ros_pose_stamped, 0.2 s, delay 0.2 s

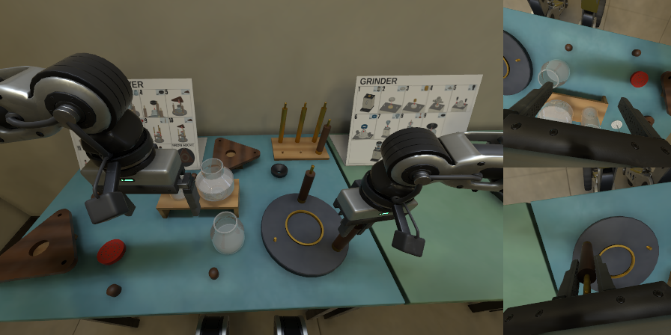R 302 -211 120, 0 0 -100, -14 99 0, 24. L 301 160 204, 0 0 -100, 0 100 0, 110. Base. Head 0 46. Camera 121 0 496, 69 0 -72, 0 -100 0
right_pose: {position: {x: 0.3021, y: -0.2108, z: 0.1196}, orientation: {x: -0.072, y: 0.997, z: 0.000, w: 0.001}}
right_gripper: {position: 0.0240}
left_pose: {position: {x: 0.3013, y: 0.1603, z: 0.2042}, orientation: {x: -0.001, y: 1.000, z: 0.000, w: 0.000}}
left_gripper: {position: 0.1100}
base: {forward: 0.0000, left: 0.0000, turn_left: 0.000}
head: {pan: 0.000, tilt: 0.803}

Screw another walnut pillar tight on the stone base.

right_pose: {position: {x: 0.3021, y: -0.2107, z: 0.1198}, orientation: {x: 0.380, y: 0.925, z: 0.000, w: 0.001}}
right_gripper: {position: 0.0000}
left_pose: {position: {x: 0.3012, y: 0.1604, z: 0.2042}, orientation: {x: -0.001, y: 1.000, z: 0.000, w: 0.000}}
base: {forward: 0.0000, left: 0.0001, turn_left: 0.000}
head: {pan: 0.000, tilt: 0.804}
